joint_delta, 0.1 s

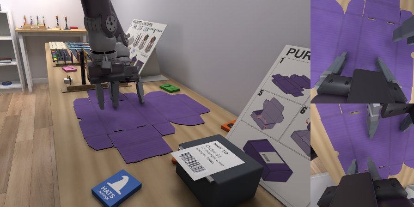R joints -26 43 23 98 -7 13 -57, 407 -22 59, 6 0 -100, 100 0 6, 32. L joints -2 58 30 68 59 39 -139, 496 54 20, 1 -54 -84, -100 -1 0, 89. Torso joints 811. Base. Camera 267 -589 318, 42 81 -40, 90 -44 6

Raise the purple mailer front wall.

R490479513525486483525512 L496522497486495496504501 T499 B500500500
